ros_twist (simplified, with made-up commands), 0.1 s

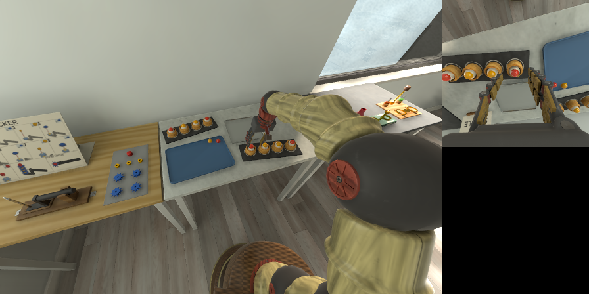R 601 93 140, 20 6 -98, -24 97 1, 63. Base. Camera 52 202 725, 64 8 -77, 13 -99 0

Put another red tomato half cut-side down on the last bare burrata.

twist: {linear: {x: -0.099, y: -0.016, z: 0.048}, angular: {x: 0.08, y: -0.36, z: 0.00}}
gripper: {position: 0.070}
cmd_vel: {linear: {x: 0.000, y: 0.000}, angular: {z: 0.00}}
